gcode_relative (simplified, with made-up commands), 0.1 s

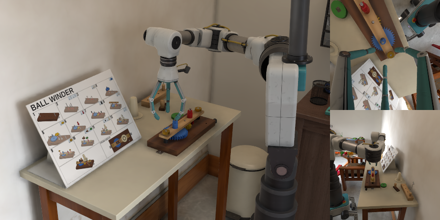R 436 -156 129, 0 0 -100, -22 98 0, 67, tips 0 -40 199, 35 20 200, -34 20 200. Base. Camera 63 1324 869, 23 -88 -43, -97 -25 1

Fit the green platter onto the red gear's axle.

G91 G1 X1.9 Y-25.6 Z-4.2 A0.0 B0.0 C6.2 S68.0
